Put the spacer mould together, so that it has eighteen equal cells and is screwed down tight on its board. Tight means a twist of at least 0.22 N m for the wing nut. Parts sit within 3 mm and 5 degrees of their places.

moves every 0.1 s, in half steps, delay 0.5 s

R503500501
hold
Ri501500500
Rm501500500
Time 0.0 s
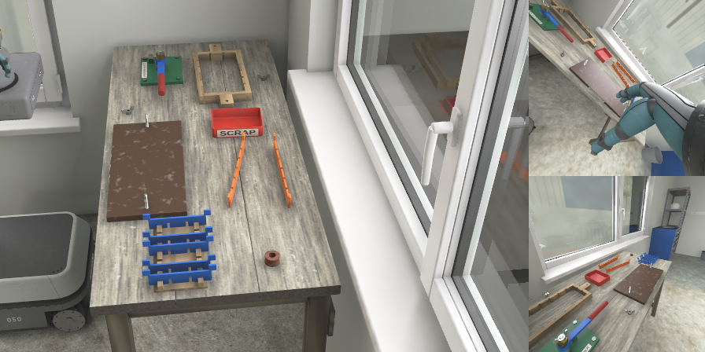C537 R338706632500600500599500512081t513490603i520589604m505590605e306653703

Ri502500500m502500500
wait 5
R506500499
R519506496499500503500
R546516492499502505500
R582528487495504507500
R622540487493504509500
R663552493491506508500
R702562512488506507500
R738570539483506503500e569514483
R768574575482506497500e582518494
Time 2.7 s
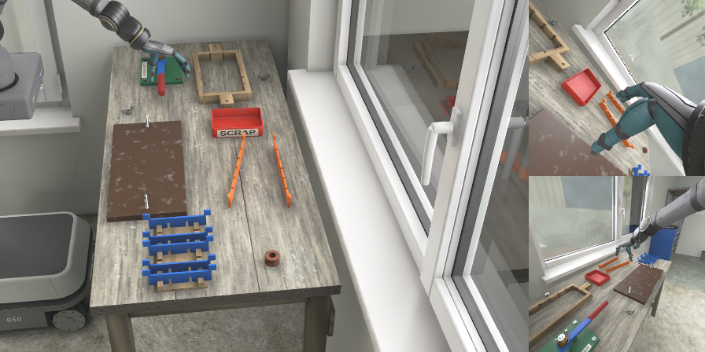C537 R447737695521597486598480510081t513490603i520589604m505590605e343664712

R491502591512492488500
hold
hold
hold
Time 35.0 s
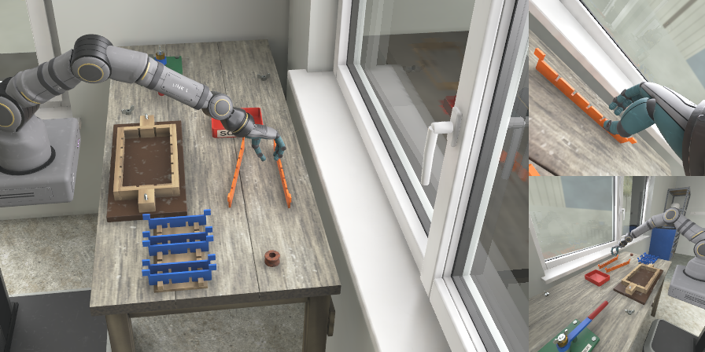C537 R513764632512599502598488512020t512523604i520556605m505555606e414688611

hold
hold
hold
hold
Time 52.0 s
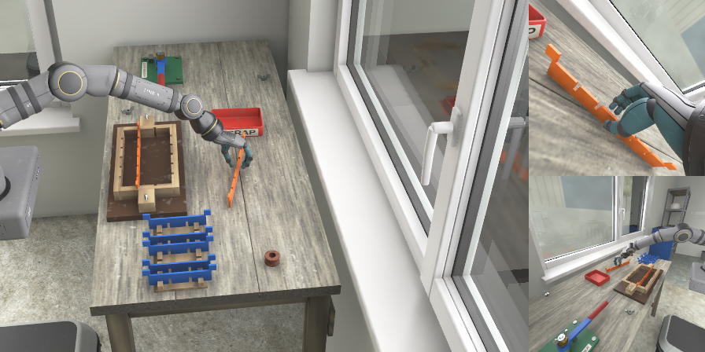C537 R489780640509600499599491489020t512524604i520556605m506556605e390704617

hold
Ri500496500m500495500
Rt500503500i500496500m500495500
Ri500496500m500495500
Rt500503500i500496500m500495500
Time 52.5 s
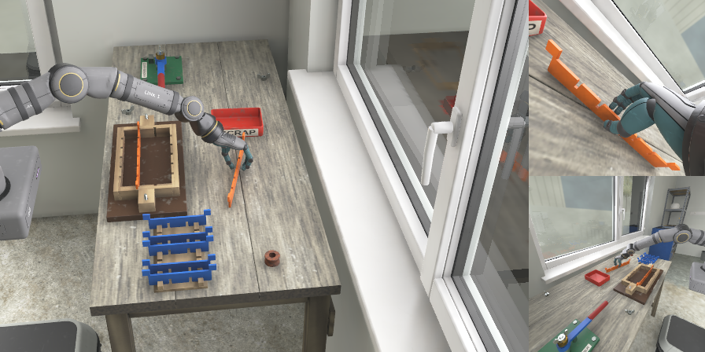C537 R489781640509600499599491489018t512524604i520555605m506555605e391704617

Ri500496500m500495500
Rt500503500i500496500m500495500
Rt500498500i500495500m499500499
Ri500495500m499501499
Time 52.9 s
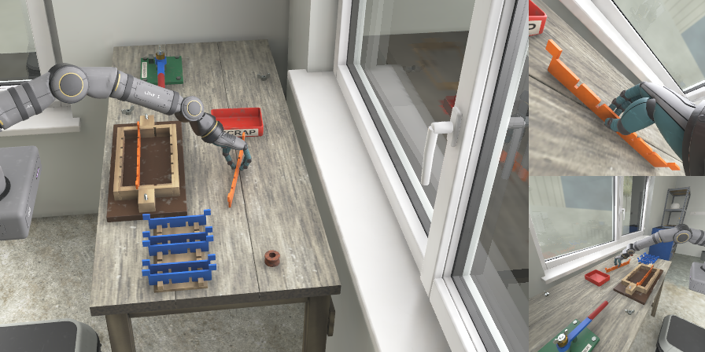C537 R489781640509600499599491489008t513528604i520550605m506548605e390704617

Rt501505498i499499499m499496498
Rt501512497i498498498m500493498
Rt501515495i498497497m500492497
Rt501513496i499496498
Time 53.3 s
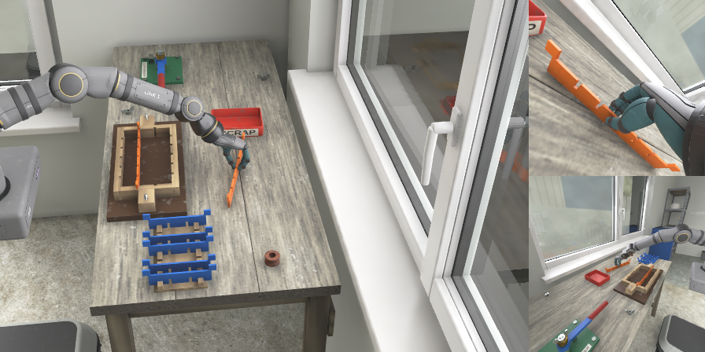C537 R489781640509600499599491489003t513529604i521545605m506544606e390704617

hold
hold
R500490500
R500478500
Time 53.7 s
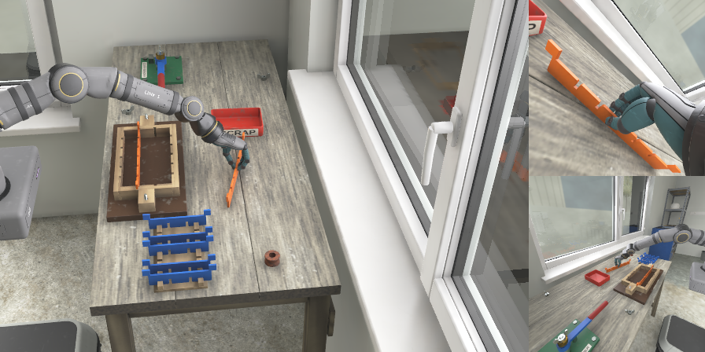C537 R489781640509600499599491489001t513531604i519544605m506543605e390704617

R499456498
R499438498
R499426498
R499424498
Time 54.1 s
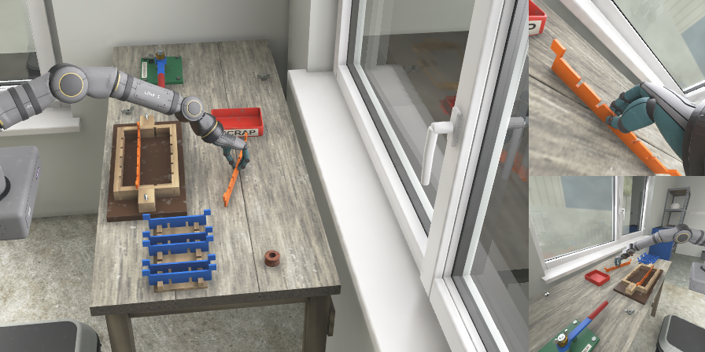C537 R489781640509600499599491489000t513531604i520545605m507543605e390704617

R499436498
R500450500i499496499m498492496
hold
hold
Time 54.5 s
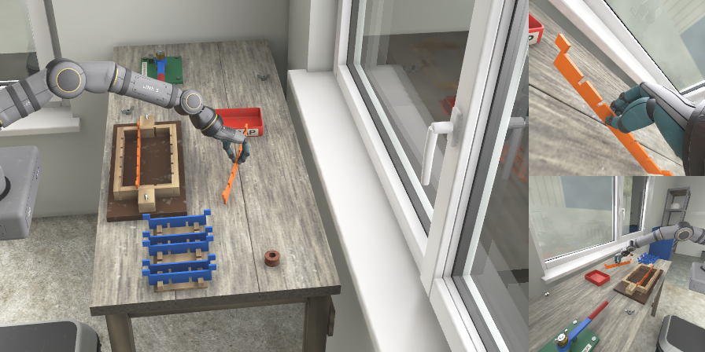C537 R489773640509600499599491489000t513531604i520545605m507543605e389699617

R501494497
hold
hold
hold
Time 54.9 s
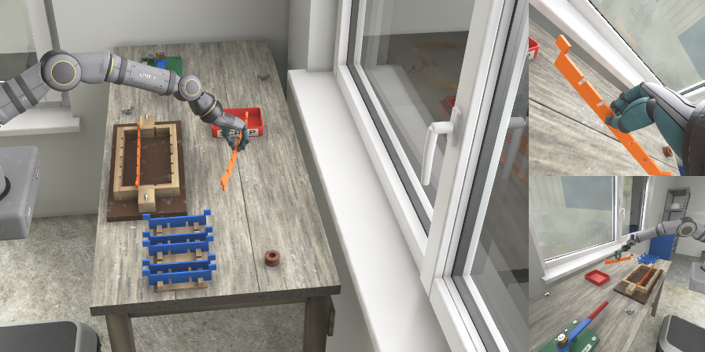C537 R489764640509600499599491489000t513531604i520545605m506543605e388695616

R499488498
R495480499
R476470502500496500500
R453466506498492501500t499511496
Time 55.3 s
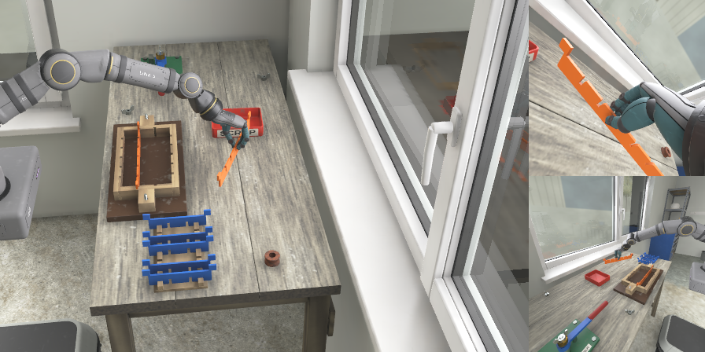C537 R489763640509600499599491489000t513531604i520545605m505543605e388694615

R418472510497484499500
R390480513497480499500
R368490516496476498500
R358496517495474499500
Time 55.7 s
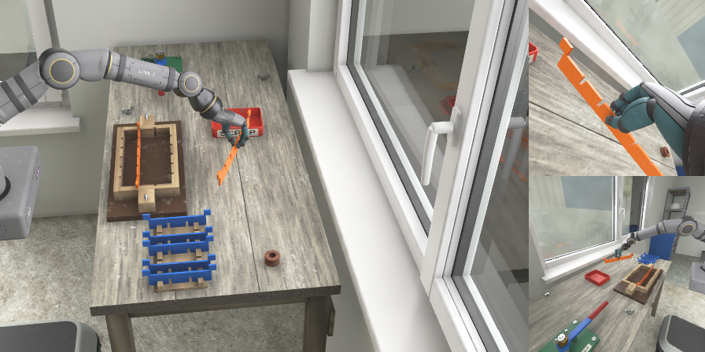C537 R488761640509600499599491489000t513531604i520545605m505543605e387692615

R353500517496474500500
R351500518496474500500
R354502519497474499500
R360506518497474499500
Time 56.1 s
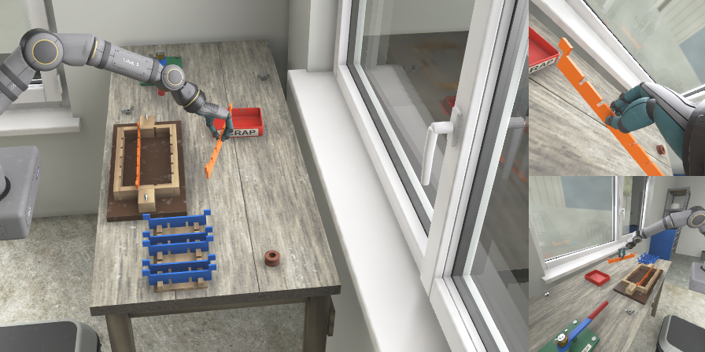C537 R473758643510599499599490499000t513531604i520545605m505543605e376679617

R382516515497478499500
R409526511497484499500
R443530505498490501500
R470528501
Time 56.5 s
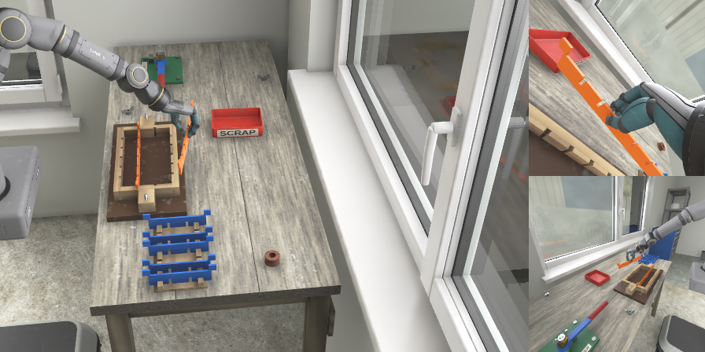C537 R450757646512599498598489514000t513531604i520545605m505543605e359668619

R488518500
R497510499t498511496i499497498m499492495
hold
hold
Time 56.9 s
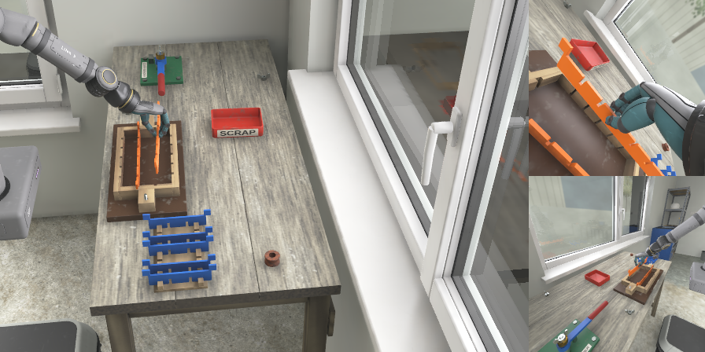C537 R434761648513599498596488525000t513531604i520545605m505543605e346667621

hold
hold
hold
R502504499
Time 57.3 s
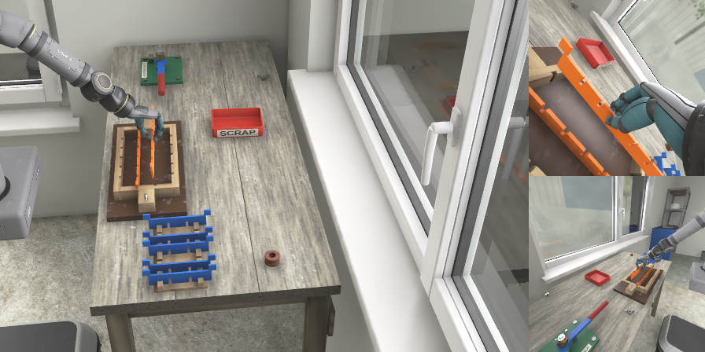C537 R432763648512599498596489525000t513531604i520545605m506542605e346668623

R502510499499498503500
R504520500498496504500
R504524500499494505500
R504526500
R502526499
R502522499
